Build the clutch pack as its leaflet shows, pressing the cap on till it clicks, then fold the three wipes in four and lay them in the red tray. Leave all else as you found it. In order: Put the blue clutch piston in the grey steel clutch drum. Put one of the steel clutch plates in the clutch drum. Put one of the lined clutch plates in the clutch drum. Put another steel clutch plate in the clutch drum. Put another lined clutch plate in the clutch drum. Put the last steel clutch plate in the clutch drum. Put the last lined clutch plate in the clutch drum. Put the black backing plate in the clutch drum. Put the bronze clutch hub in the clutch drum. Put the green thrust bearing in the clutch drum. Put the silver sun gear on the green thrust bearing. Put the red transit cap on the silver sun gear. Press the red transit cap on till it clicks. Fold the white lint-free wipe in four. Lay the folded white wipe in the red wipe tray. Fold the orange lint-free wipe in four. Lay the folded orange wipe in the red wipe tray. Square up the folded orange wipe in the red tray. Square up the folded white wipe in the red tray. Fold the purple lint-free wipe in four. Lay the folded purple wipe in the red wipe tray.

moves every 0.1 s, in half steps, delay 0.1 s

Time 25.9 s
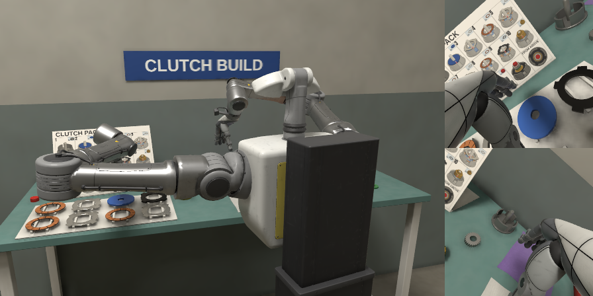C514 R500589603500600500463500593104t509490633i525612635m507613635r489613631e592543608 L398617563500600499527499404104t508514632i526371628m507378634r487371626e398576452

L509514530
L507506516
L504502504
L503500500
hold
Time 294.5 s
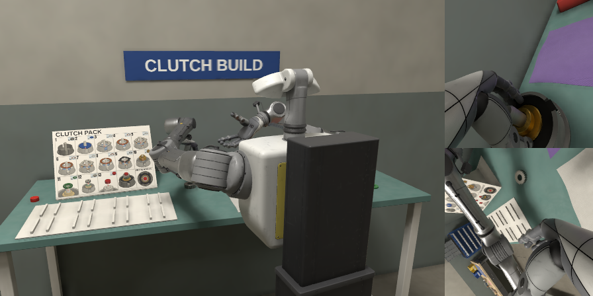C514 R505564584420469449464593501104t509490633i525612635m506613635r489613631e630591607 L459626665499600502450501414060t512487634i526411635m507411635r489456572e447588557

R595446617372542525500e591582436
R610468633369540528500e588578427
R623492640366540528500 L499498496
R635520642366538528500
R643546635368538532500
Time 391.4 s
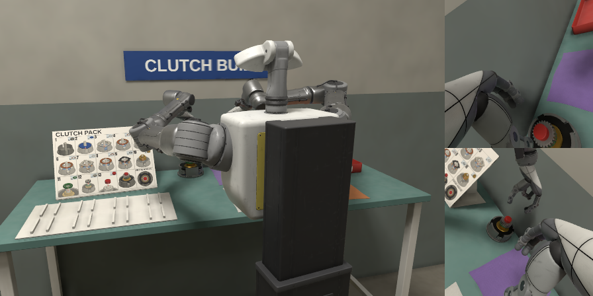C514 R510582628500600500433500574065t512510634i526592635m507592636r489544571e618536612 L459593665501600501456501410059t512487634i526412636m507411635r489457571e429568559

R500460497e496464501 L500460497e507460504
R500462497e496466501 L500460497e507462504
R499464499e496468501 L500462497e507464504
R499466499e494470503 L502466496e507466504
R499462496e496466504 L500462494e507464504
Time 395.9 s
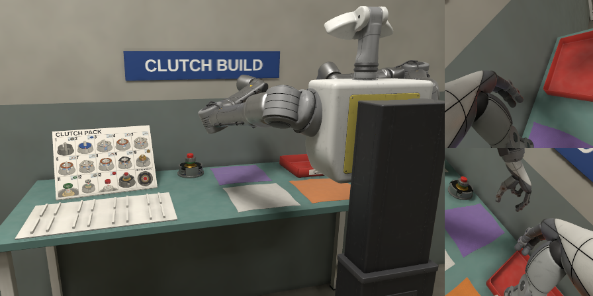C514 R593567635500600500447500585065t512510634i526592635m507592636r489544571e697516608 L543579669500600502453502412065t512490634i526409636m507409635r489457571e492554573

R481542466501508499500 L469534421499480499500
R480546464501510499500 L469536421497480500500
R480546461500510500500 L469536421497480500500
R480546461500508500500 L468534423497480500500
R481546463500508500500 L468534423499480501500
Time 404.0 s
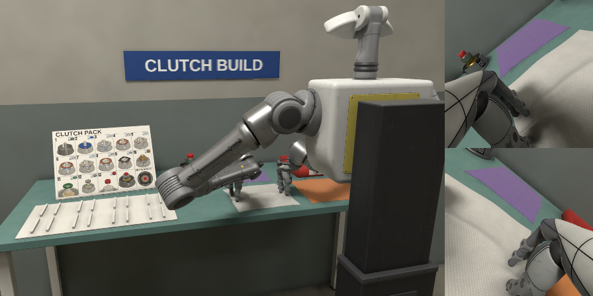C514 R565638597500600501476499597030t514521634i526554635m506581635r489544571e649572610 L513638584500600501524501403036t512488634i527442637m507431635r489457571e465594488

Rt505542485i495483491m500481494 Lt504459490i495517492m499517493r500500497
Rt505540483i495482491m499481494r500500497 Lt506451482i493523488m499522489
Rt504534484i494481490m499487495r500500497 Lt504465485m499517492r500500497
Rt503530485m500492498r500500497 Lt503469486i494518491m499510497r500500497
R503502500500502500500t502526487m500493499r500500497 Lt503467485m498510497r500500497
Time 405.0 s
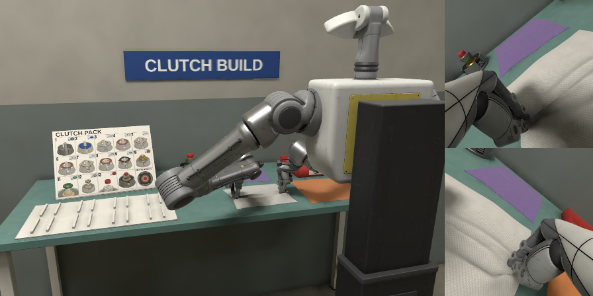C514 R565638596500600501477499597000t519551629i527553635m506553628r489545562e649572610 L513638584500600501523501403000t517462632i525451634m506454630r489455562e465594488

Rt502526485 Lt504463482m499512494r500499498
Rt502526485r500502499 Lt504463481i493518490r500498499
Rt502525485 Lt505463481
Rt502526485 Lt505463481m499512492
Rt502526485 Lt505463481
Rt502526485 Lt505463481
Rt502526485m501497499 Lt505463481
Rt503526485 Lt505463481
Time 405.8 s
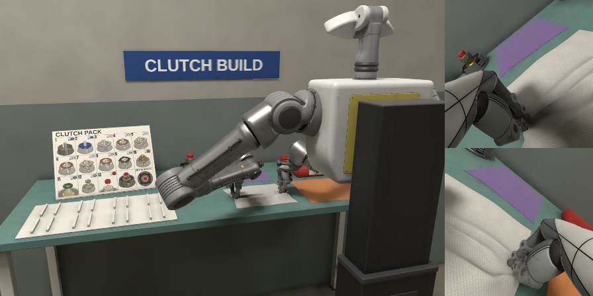C514 R565638596500600501477499597000t519551629i528553635m505552628r489547560e649572610 L513638584500600501523501403000t517461632i525450634m506455631r489453560e465594488

Rt503526484m500496498 Lt505463481
Rt503526484 Lt505463481
Rt503526484 Lt505463481
Rt503526484 Lt505463481
Rt503526484 Lt505463481
Rt503526484 Lt505463481
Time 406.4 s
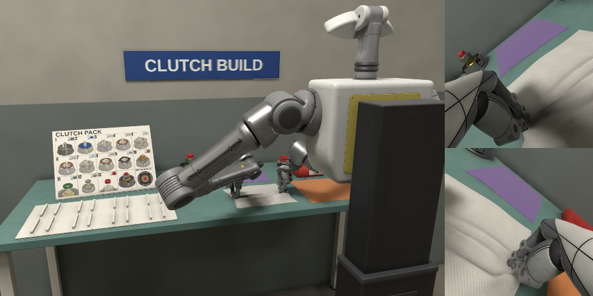C514 R565638596500600501477499597000t519551629i528553636m505552628r489547560e649572610 L513638584500600501523501403000t517461632i525450634m506455631r489453560e465594488

R501500501t503526484 L501500499t505463481
R501496501t503526484 L500498500t505463480e496496504
R501494501t503526484 L501494501t505463480e494494508
R501490501t502525485e500488506 L501490501t505463481
R501484501t502525485 L501484501t505463481
R503482500t502525485 L501484499t504465481
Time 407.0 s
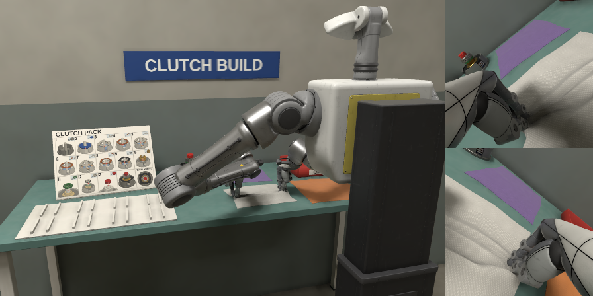C514 R565637597500600501477499597000t519552629i528554636m505550627r489547560e649571610 L513637584500600501523501403000t517460632i526449635m506454631r489453560e464593489

R501480501t502525485 L500480500t504464481
R500480503t502525485 L501480504t504465481
R500480503t502525485 L501480504t504465481
R503482503t502525485i491479489 L503480503t504465481
R503482500t502525485 L501482501t504465481
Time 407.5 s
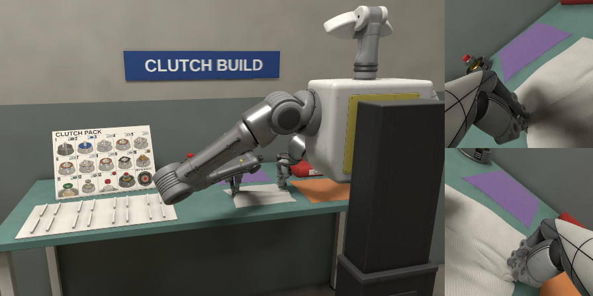C514 R564632598500600501477499597000t519553629i528555636m505550627r489547560e649568611 L513632585500600501523501403000t517459632i526449635m506455630r489453560e463591491

R503484500t502524485 L501484501t504465481
R501486501t501518490i493481491m500501501r499501498 L503486500t504465481
R501490501t502509494i494486494m501505503 L501490499t504465481
Rt500501498i497489496m501508505r500501498 L500492500t504465481
R501496499t499494501i500492498m501510506r500501498 Lt504465481
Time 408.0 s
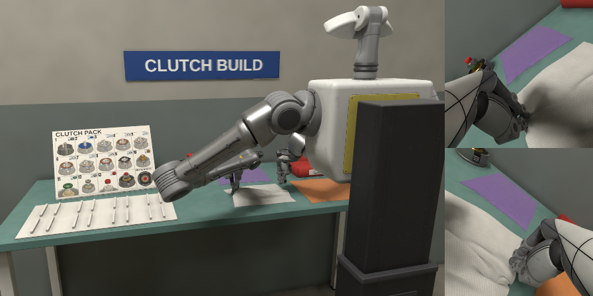C514 R564629599500600501477499597000t519553629i526558637m506552628r489548559e649566612 L512629586500600501523501403000t517459632i526449635m506455630r489453560e462590492

Rt497486503i500498499m501512505 Lt504465481
Rt497486504i500502500m501506504r500496511 L504498499t504465481
Rt498491503m500499502r500496513 Lt504468482m499505497
Rt499496502i500502501m500497501 Lt503470483m499503499
Rm500495500 Lt503472484
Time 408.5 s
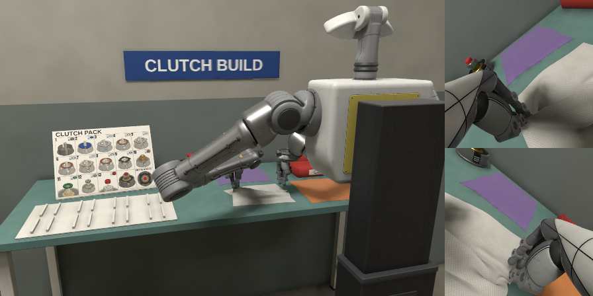C514 R564628599500600501477499597006t516537633i527557636m507561635r489543569e649566612 L513628586500600501523501403000t518452630i527445636m505464625r489453560e462589492

Rt500501501i499498500m500495500 Lt503472484
R506498500m500495500 L500500497t503472484
Rt500502500 Lt503472484
R504500499t500503500m500499500 Lt503472484
Lt503472484
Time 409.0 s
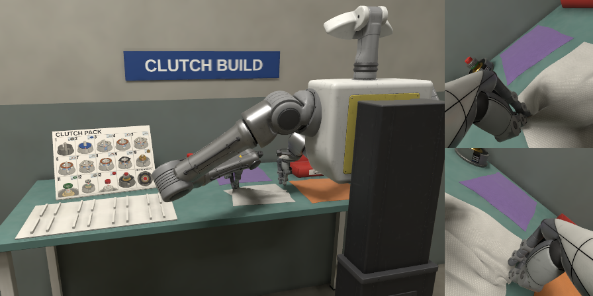C514 R565629599500600501477499597000t517539634i526556636m507555635r489543571e650566612 L512629586500600501523501403000t518452630i528445636m504464626r489453560e462589492

Rt500503501i499499499 Lt503472483
Rt500503501 Lt503472484
Rt500501500i500505500m500505500e496494501 Lt503472484
R499504490t499497500i500510501m500509500 Lt503472484
R493510481497500500500t499493500i500512501m500511500 Lt503472484
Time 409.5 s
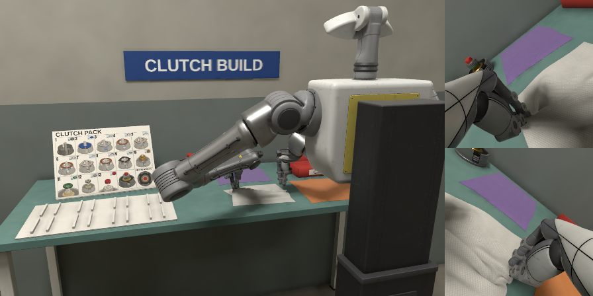C514 R564629598500600501477499597002t517541634i526559636m507559635r489543571e649566612 L512629586500600501523501403000t519452630i527445636m504464626r489453560e462589492

R496508484t498490500i500511500m500511500 Lt503472483
Rt498489499i500510499m500511500 Lt503473484
Rt498489499i500511499m500511500 Lt503474484
Rt498489500i500511500m500511500 Lt502475485
Rt498489500i500511500m500511500 Lt502475485
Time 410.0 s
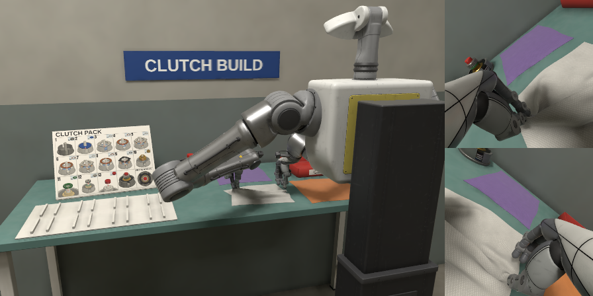C514 R563630596500600500477500597032t515527634i525575635m507575635r489543571e648567611 L512629586500600501523501403000t519449629i529443637m504464626r489453560e462590492

Rt499492500i500508500m500508500 Lt502475485i489527487
Lt502475485
Lt502475485
R501502499 Lt502476485
R501510499 Lt502477486
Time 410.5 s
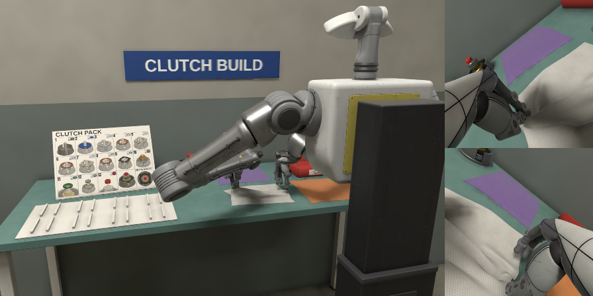C514 R563630596500600500477500597051t513517634i525585635m507585635r489543571e648567611 L512629586500600501523501403000t519447628i529444636m504464626r489453560e462589492

R501516499 Lt502477486
R503520500 Lt502477486
R503520500 Lt502477486
R503518497 Lt502477486
R503516497e499504499 Lt502477486
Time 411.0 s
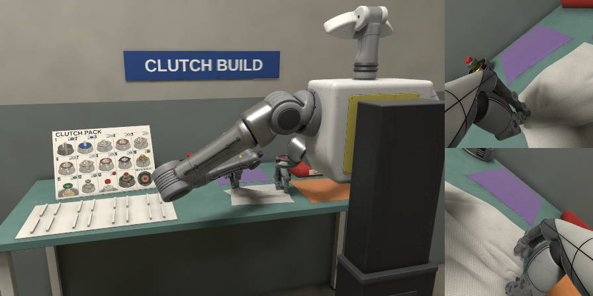C514 R563636596500600500477501597051t513517634i525585635m507585635r489543571e648571610 L512629586500600501523501403000t519447628i529444636m504464626r489453560e462589492

R501514499 Lt502477486
R501510499 Lt502477486
R501506499 Lt502477486
Lt502477486
Lt502477486
Lt502477486
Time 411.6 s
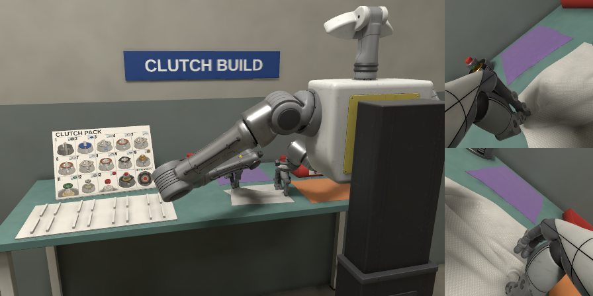C514 R563638596500600500477500597051t513517634i525585635m507584635r489543571e648571610 L512629586500600501523501403000t519447628i529444636m504464626r489453560e462589492

R503502497 Lt502477486
Lt502477486
Rt500503500i500498500m500499500 Lt502477486
Rt501506500i500495500m500495500 Lt502477486
Rt502510500i500491500m500492500 Lt502477486
Rt502512500i500488500m500489500 Lt502477486
Rt502511500i500489500m500488500 Lt502477486
R503504497t500502500i500498500m500499500 Lt502477486
Rt500506499i499494499m500498500r500500498 Lt502477486
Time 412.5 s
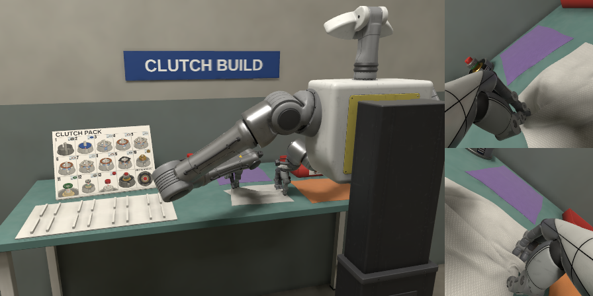C514 R563638597500600500477500597032t515527634i526577636m507574635r489543571e648571610 L512629586500600501523501403000t519447628i529444636m504464626r489453560e462589492

Rt501510497i499491498m500496498r500500497 Lt502477486
Rt501510498r500500497 Lt502477486
Rt500507498r500500497 Lt502477486
Rt499503500i499493499r500500497 Lt502477486
Rt499502500m500499500r500500497 Lt502477486
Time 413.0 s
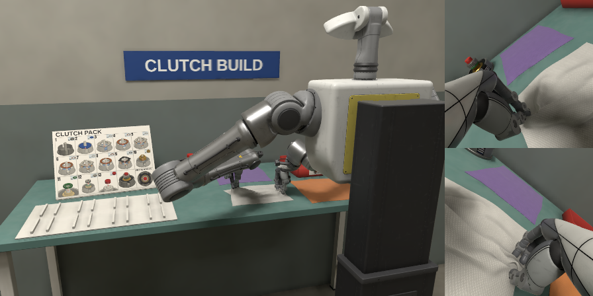C514 R563638597500600500477500597018t517537632i525573635m507569633r489544567e648571610 L512629586500600501523501403000t519447628i529444636m504464626r489453560e462589492

Rt499502500r500501497 Lt502477486
Rt499503499i500493498m500498500r500501497 Lt502477486
Rt499503499m500498500r500501497 Lt502477486
Rt499502499i500494499m500498500 Lt502477486
Rt499502500r500501498 Lt502477486
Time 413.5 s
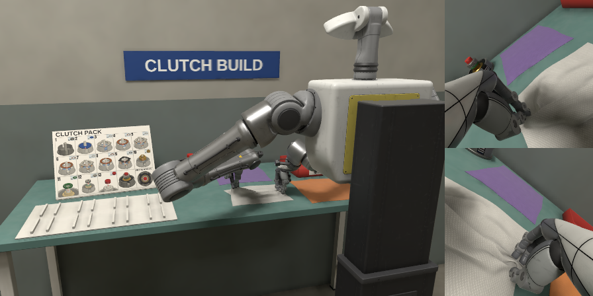C514 R563638597500600500477500597011t517540632i525568634m507567633r489545562e648572610 L512629586500600501523501403000t519447628i529444636m504464626r489453560e462589492

Rt499501500m500499500 Lt502477486
Rt499500500r500502499 Lt502477486
Rt499501500i499496499m500498500 Lt501481490i490524489m500501500
Rt499502500 Lt500488494i491520491m501497502r500500499
Rt499502500 Lt499494498i493518493m501495504
Rt499503500i500495500m500498500 Lt499497499i493515494m501494504
Rt499502500 Lt498501501i492511496m500494504
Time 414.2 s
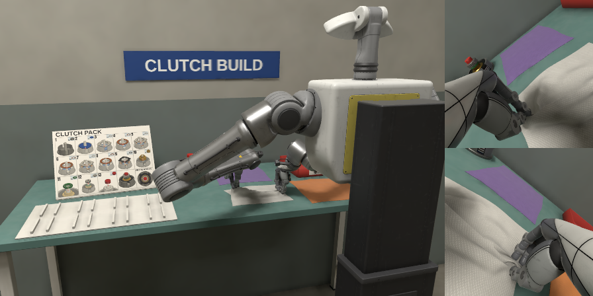C514 R563638597500600500477500597008t517542632i525567634m507565634r489547560e648571610 L512629586500600501523501403000t519448629i530446636m505462628r489453560e462589492

Rt499503499i500495499m500498500 Lt498502501i493510496
Rt500504499i499494499m500497500 Lt498502501m501495504
Rt500504499 Lt498502500m501495503
R504500496t500504499 Lt498502501i496509497r500500501
R504502496t500505499i499494499m499496499 Lt498502501
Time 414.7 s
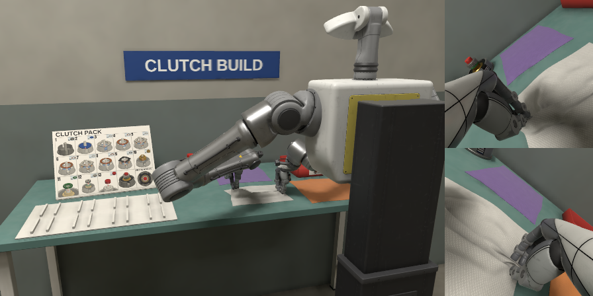C514 R563638597500600500477500597006t517542633i525565635m507564634r489547560e648571610 L512629586500600501523501403000t519451630i527446636m505459630r489453560e462589492

Rt500505499 Lt498502501m501495503
Rt500506499i500496499 Lt499501500
Rt500506498i500495499m500495499 Lt499501500
Rt500507498 Lt499501500
Rt500507497 Lt499501501
Rt500507497i499495498m500495498 Lt499501501
Rt500508497 L504496499t499501501
Rt500508498 Lt499501500
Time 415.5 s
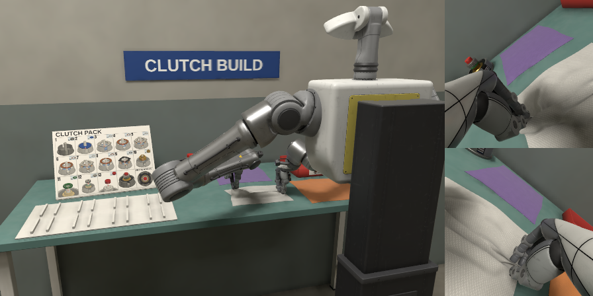C514 R563638597500600500477500597004t517542633i525561635m507563635r489547560e648571610 L512629586500600501523501403000t518453631i526447635m505459630r489453560e462589492

Rt500508498 Lt499502500
Rt500508498 Lt499502500
Rt500508498 Lt499501501
Rt500507498 Lt499501501
R503500497t500507497 Lt499501501
R503498497t500508497 Lt499501500
R503496497t500508497 Lt499501500
R501492499t500507498 L501498499t499501500
R501486501t500507498 Lt499501501i498507497
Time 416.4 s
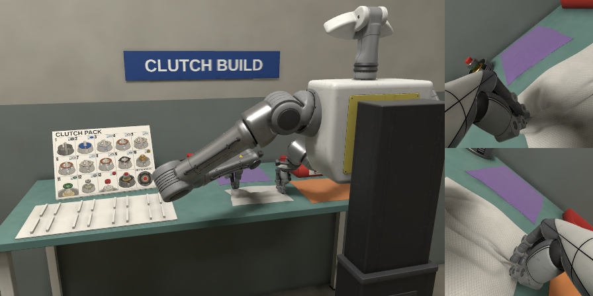C514 R563638597500600500477500597003t517542633i525560635m507563635r489547560e648571610 L512629586500600501523501403000t518453631i526447635m505459630r489453560e462590492

R503482503t500507498 Lt499501501
R503478503t500507498 Lt499501501
R504476504t500506498 Lt499501500
R504478504t500506498 Lt499501500
R503478503t500506498i500496499m500496499e497482506 Lt499501500
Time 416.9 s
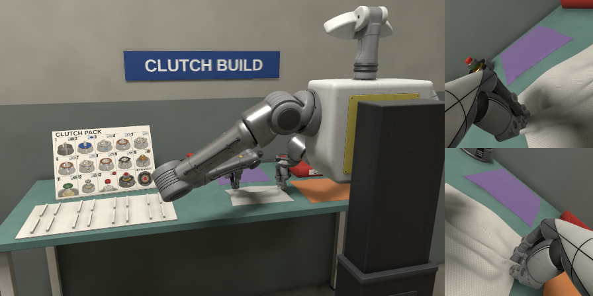C514 R564633598500600500477501597001t517543633i525561635m507562634r489547560e649568611 L512629586500600501523501403000t518453631i527448635m505459630r489453560e462589492

R501482501t500506498 Lt499501501
R501486501t500507498 Lt499502501i498502499m501490504r500500499
R503490500t500507498i499495499 Lt498508502i499499500m501488505r500501500
R503492500t500507497m499496498 Lt498509502i499499500r500501502
Rt500508497 Li500499500r500502504
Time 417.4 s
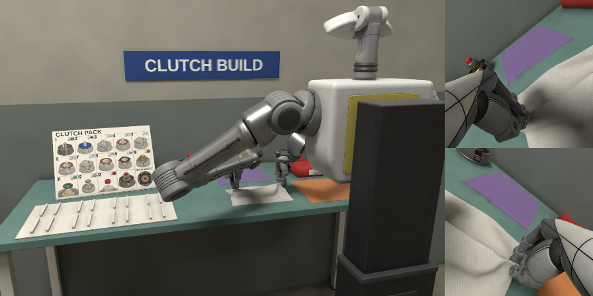C514 R564629598500600500477501597001t517543633i526560635m507561635r489547560e649566612 L512629586500600501523501403000t518454631i526447635m506456630r489453560e462589492

Rt500508497i499495498 Lm500492504
Rt500508497 Lr500501502
Rt500508497 Li500498500r500500501
Rt500508498 Lt500501500r500500501
Rt500508498m500496499 Lt499505501i502494502m500498501r500501507
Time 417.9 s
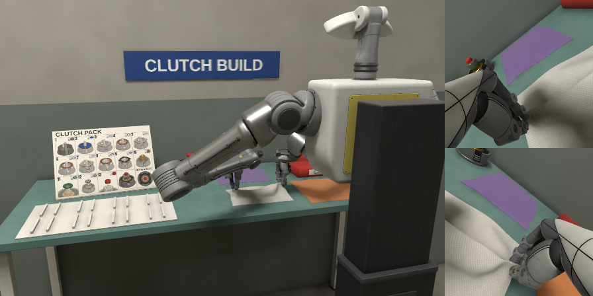C514 R564629599500600500477501597001t517543633i525559635m506561634r489547560e649566612 L512629586500600501523501403000t517462633i525450634m506447634r489455564e462589492

Rt500508498 Lt500501501
Rt500508497 Lt500500501i501495501m501498501
Rt501508497m500495498
Rt501509498 Lt500500501i501488501m501490500
Rt501509498 Lt499504501i501485502m500487500
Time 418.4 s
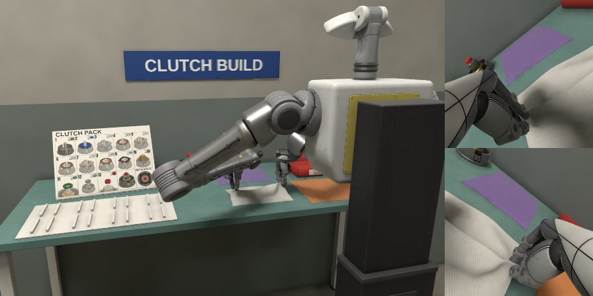C514 R564629599500600500477501597001t517543633i525560635m507560635r489547560e649566612 L512629586500600501523501403001t516463634i525448635m507444636r489456571e462589492

Rt501509497 L504500499t499507500i500484500m500486500
Rt501509497i499494499 Lt499509500i500487499m500488500
Rt501509497 Lt498510500i500488499m500489500
Rt501509497i499494498 L501498499t498510500i500489499m500489500
Rt501510497m500494498 Lt499508500
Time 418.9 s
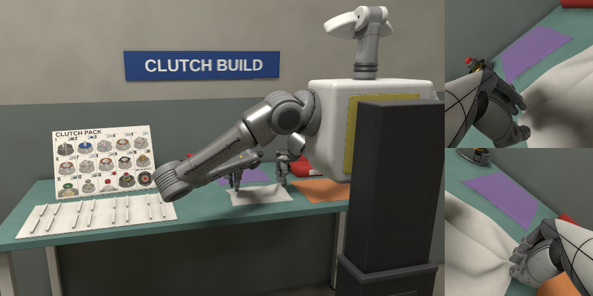C514 R564629599500600500477501597001t517543634i526559636m507561635r489547560e649566612 L513629586500600501523501403031t515473634i526426636m507426635r489456571e462590492

Rt501510497i499494498 Li500496500
Rt501510497
Rt501510496
Rt501511496
Rt501511496 L503500500
Rt501511497 L504502502
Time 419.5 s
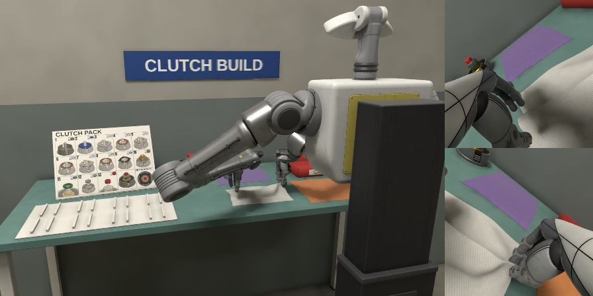C514 R564629599500600500477501597001t517542634i526559636m507560636r489547560e649566612 L512629586500600501523501403046t513480634i526418635m507418635r489456571e462590492

Rt501511497 L506504503
Rt501511497 L507504502
Rt501511496m499494497 L507506502
Rt501511496 L506506503
Rt501511496 L506506503497500500500
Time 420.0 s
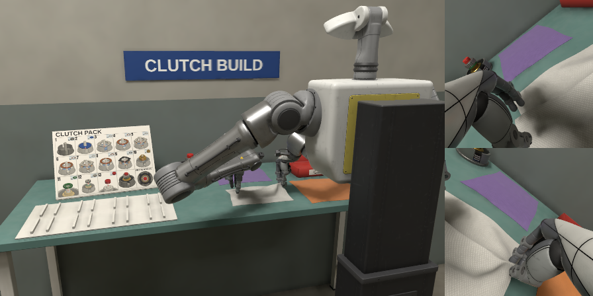C514 R564629599500600500477501597001t517542634i526559636m507560636r489547560e649566612 L513631587500600501523501403046t513480634i526418635m507418635r489456571e463591493

Rt501511496 L506506503
Rt501511496 L506506503
Rt501511496 L506504503
Rt501511497 L506502500
Rt501511497
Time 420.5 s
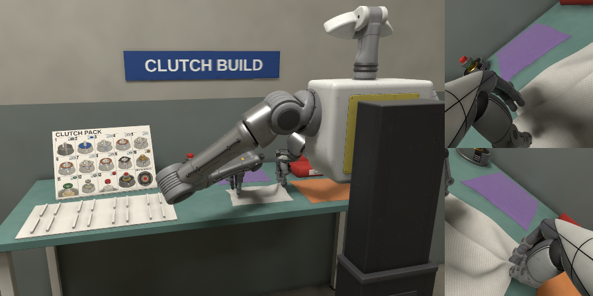C514 R564629599500600500477501597001t517542634i526559636m507560635r489547560e649566612 L514633588500600500523500403046t513480634i526418635m507418635r489456571e464593495

Rt501511497i498494498 L503500500
Rt501511496 L503500500
Rt501511496
Rt501511496
Rt501511496
Rt501511496
Rt501511496
Rt501511496 L501500499
Rt501511497 L501504499
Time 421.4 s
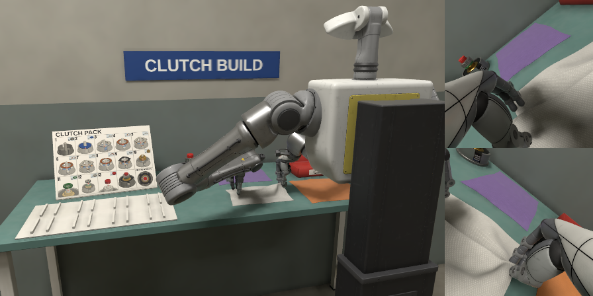C514 R564629599500600500477501597001t517542634i525559636m507560635r489547560e649566612 L514633588500600500523500403046t513480634i526418635m507418635r489456571e465593495

Rt501511497 L503508497
Rt501512497 L503512497
Rt501511496 L503516500
Rt501511496 L503516500
Rt501511496i499493497 L501512499
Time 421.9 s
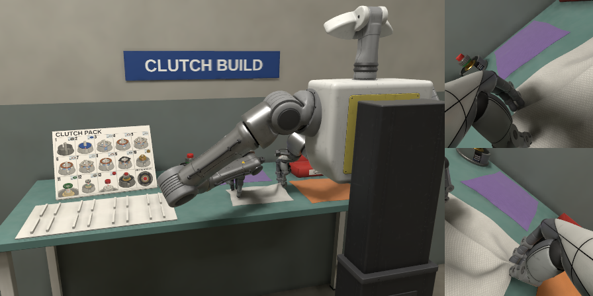C514 R564629599500600500477501597001t517542634i525559636m507560635r489547560e649566612 L514637588500600500523500403046t513480634i526418635m507418635r489456571e466595494

Rt501512496 L503508497
Rt501512496 L503506497
Rt501511496
Rt501511496
Rt501511496
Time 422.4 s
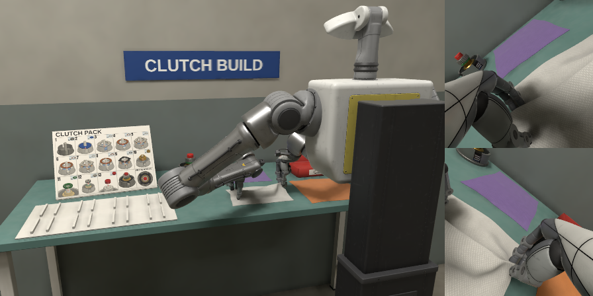C514 R564629598500600500477501597001t517542634i526559635m507560635r489547560e649566612 L514638588500600500523500403046t513480634i526419635m507418635r489456571e466595493

Rt501511496
Rt501512496
Rt501512496 Lt500503500i500497500m500497500
Rt501512496 Lt499507499i499492500m500493500
Rt501512496 Lt498512499i499487500m500488500
Rt501512496 Lt498514499i499483499m500483500
Rt501512496 Lt498511500i500480499m500481500
Rt501512496 Lt499509500i500481498m500479499
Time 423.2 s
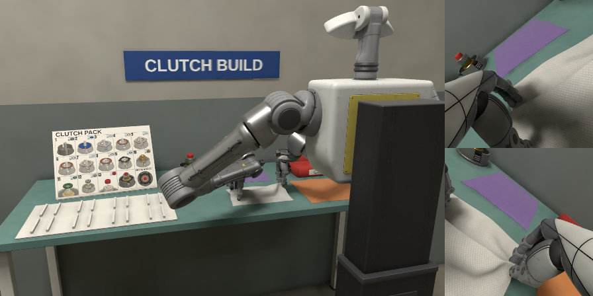C514 R564629598500600500477500597001t517542634i526559636m507560635r489547560e649566612 L514638588500600500523500403072t511493633i525404635m507407635r489456571e466595493

Rt501512496 Lt499508501i501491500m500478499
Rt501512496 Lt498509500i501496501m500478498
Rt501512496 L503500500t498510499i500498501m500481497
Rt501512496 Lt499508499m500487498
Rt501512496 Lt499507499i500497500m500504502
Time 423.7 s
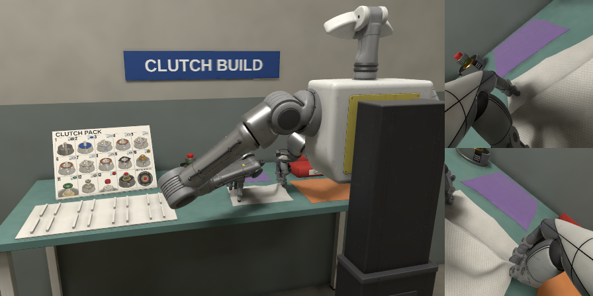C514 R564629599500600500477501597001t517542634i526559636m507560635r489547560e649566612 L514638588500600500523500403104t509509633i525390635m507374632r489456571e466595493

Rt501512496 Lt500502499i500497499m500512503
Rt501512496 Lt500499500i501497499m500513503
Rt501512496
Rt501512496 Li500499500m500507501
Rt501512496 Li500501500m500507501
Rt501512496 Lm500507501
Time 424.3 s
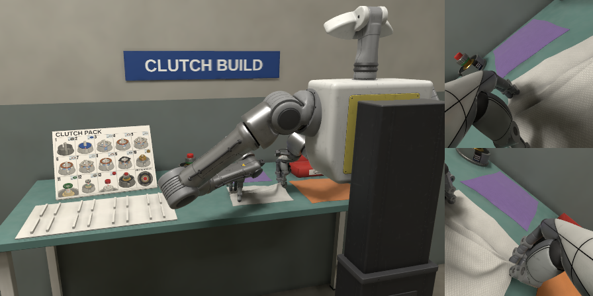C514 R564629599500600500477501597001t517542634i526559636m507560635r489547560e649566612 L514638588500600500523500403104t509510633i526386634m507384634r489456571e466595493

Rt501512496 Li500501500m500507501
Rt501512496
Rt501512496 Lm500506501
Rt501512496 Lm500506502
Rt501512496
Rt501512496
Rt501512496
Rt501512496
Rt501512496
Rt501512496
Rt501512496
Rt501512496
Rt501512496
Rt501512496 Lm500506500
Rt501512496
Rt501512496
Rt501512496
Rt501512496
Rt501512496
Rt501512496 L501502499
Rt501512496 L501502501m500504501
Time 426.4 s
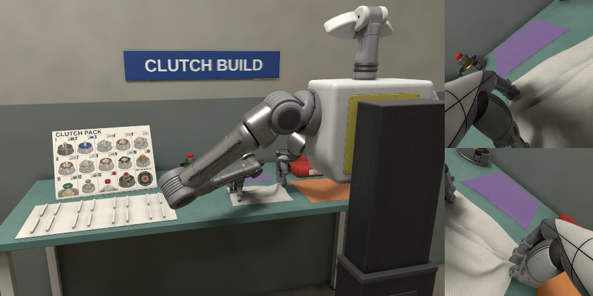C514 R564629599500600500477501597001t517542634i526559636m507560635r489547560e649566612 L514638588500600501523500403104t509510633i526387634m507388635r489456571e466595493

Rt501512496 L500502506
Rt501512496 L498502507
Rt501512496 L497502511m499501501
Rt501512496 L495502515m499499501e495492518
Rt501512496 L493502518m499496501
